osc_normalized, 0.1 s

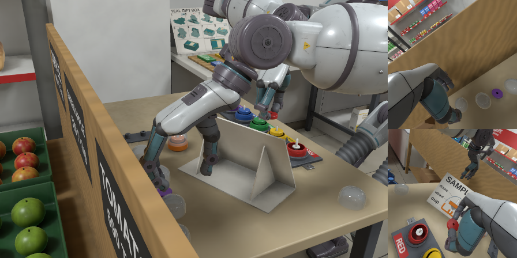R 675 184 110, 4 2 -100, 87 50 4, 16, tips 25 33 133, 26 82 136, 9 56 78. L 1002 387 141, -1 -1 -100, -100 4 1, 64, tips 21 -16 153, 29 -100 155, 6 -100 155. Base. Camera 1214 885 477, -38 -82 -43, -91 42 1

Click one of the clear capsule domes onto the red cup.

[-0.084, 0.070, -0.015, -0.002, 0.006, 0.005, 1.00, 0.000, 0.000, 0.000, 0.000, 0.000, 0.000, 0.000, 0.000, 0.000, 0.036, 0.021, -0.115, 0.000, -0.002, 0.014, -0.11, 0.000, 0.000, 0.000, 0.000, 0.000, 0.000, 0.000, 0.000, 0.000, 0.000, 0.000, 0.000]
